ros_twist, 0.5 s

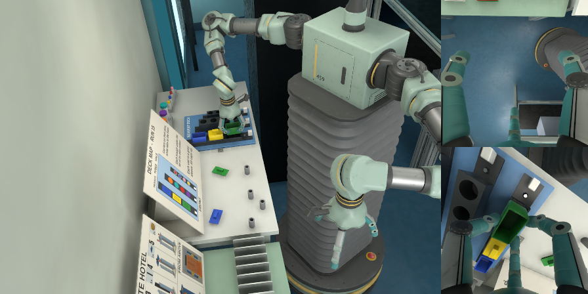R 281 -350 76, -9 -5 -99, 50 86 -9, 40, tips 0 -33 147, 22 14 145, -21 13 145. L 455 382 270, 0 0 -100, 0 -100 0, 142, tips 0 82 147, 71 -41 147, -71 -41 147. Base. Camera 962 723 1136, -36 -64 -67, -81 57 -11

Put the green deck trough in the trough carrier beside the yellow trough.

right_twist: {linear: {x: 0.007, y: 0.004, z: -0.015}, angular: {x: -0.02, y: 0.02, z: 0.02}}
right_gripper: {position: 0.025}
right_thumb: {thumb_x: 0.000, thumb_y: 0.000, thumb_z: 0.000}
right_index: {index_x: 0.000, index_y: 0.000, index_z: 0.000}
right_middle: {middle_x: 0.000, middle_y: 0.000, middle_z: 0.000}
left_twist: {linear: {x: 0.000, y: 0.000, z: 0.000}, angular: {x: 0.00, y: 0.00, z: 0.00}}
left_gripper: {position: 0.142}
left_thumb: {thumb_x: 0.000, thumb_y: 0.000, thumb_z: 0.000}
left_index: {index_x: 0.000, index_y: 0.000, index_z: 0.000}
left_middle: {middle_x: 0.000, middle_y: 0.000, middle_z: 0.000}
cmd_vel: {linear: {x: 0.000, y: 0.000}, angular: {z: 0.000}}
